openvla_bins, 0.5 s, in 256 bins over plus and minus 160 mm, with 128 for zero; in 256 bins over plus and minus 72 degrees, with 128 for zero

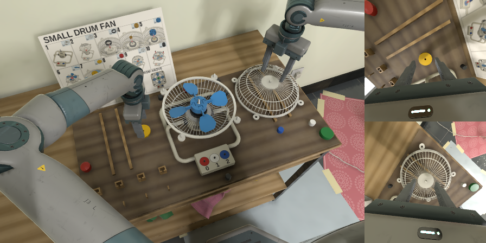R 324 -173 937, 2 51 86, 75 56 -35, 64. L -141 13 919, 2 52 86, 2 -86 52, 66. Base. Camera 849, -2 -51 -86

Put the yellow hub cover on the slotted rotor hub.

128 128 128 128 128 128 128 129 139 147 128 128 128 131 128 128 128
